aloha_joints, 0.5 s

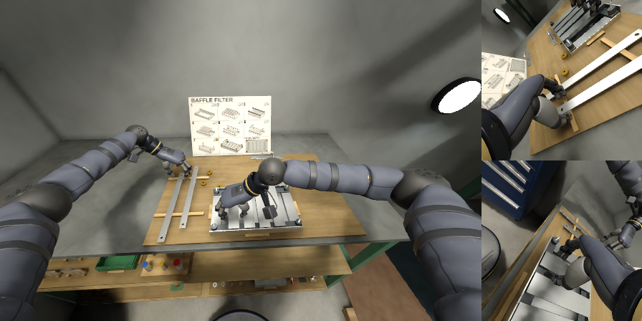R joints 79 32 -90 111 86 -50 -16, 424 23 913, 5 1 -100, -3 100 1, 41, tips 15 18 124, 24 74 126, 7 75 126, -11 43 56, -22 42 51. L joints 73 39 -72 53 112 -79 -79, 625 264 899, 0 0 -100, -4 100 0, 39, tips 15 -20 125, 24 -74 126, 6 -74 126, -10 -40 66, -21 -39 60. Torso joints 680. Base. Camera 135 0 1400, 76 0 -65, -1 -100 0
[1.280, 0.682, -1.259, 0.932, 1.952, -1.384, -1.385, 0.41, 0.015, -0.020, 0.125, 0.024, -0.074, 0.126, 0.006, -0.074, 0.126, -0.010, -0.040, 0.066, -0.021, -0.039, 0.060, 1.377, 0.562, -1.577, 1.939, 1.500, -0.880, -0.284, 0.43, 0.015, 0.018, 0.124, 0.024, 0.074, 0.126, 0.007, 0.075, 0.126, -0.011, 0.043, 0.056, -0.022, 0.042, 0.051, 0.680, 0.000, 0.000, 0.000]

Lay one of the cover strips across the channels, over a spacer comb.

[1.280, 0.682, -1.259, 0.931, 1.952, -1.384, -1.385, 0.41, 0.015, -0.020, 0.125, 0.024, -0.074, 0.125, 0.006, -0.074, 0.126, -0.010, -0.040, 0.066, -0.021, -0.039, 0.060, 1.392, 0.566, -1.564, 1.945, 1.519, -0.895, -0.282, 0.42, 0.015, 0.019, 0.124, 0.024, 0.074, 0.126, 0.006, 0.074, 0.125, -0.010, 0.041, 0.063, -0.021, 0.040, 0.057, 0.680, 0.000, 0.000, 0.001]
